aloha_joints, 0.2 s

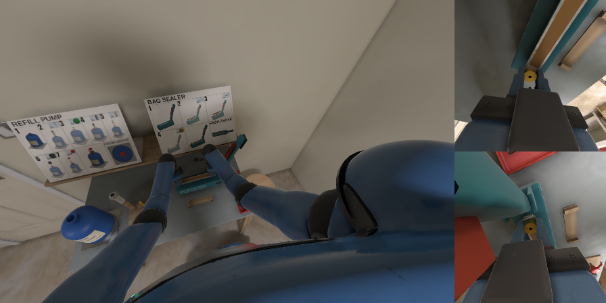R joints -12 27 56 0 -83 116, 577 -110 109, 0 0 -100, -97 24 0, 25. L joints -13 31 49 0 -81 -65, 592 100 110, 0 0 -100, -98 -22 0, 26. Torso joints 830. Base. Camera 99 -26 968, 56 -21 -80, -35 -94 0
[-0.222, 0.543, 0.861, 0.001, -1.407, -1.127, 0.27, -0.209, 0.470, 0.980, 0.000, -1.451, 2.027, 0.27, 0.830, 0.000, 0.000, 0.000]

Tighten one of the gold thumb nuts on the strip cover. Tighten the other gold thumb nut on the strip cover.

[-0.222, 0.544, 0.857, 0.001, -1.405, -1.158, 0.43, -0.210, 0.473, 0.979, 0.000, -1.452, 2.064, 0.43, 0.830, 0.000, 0.000, 0.000]
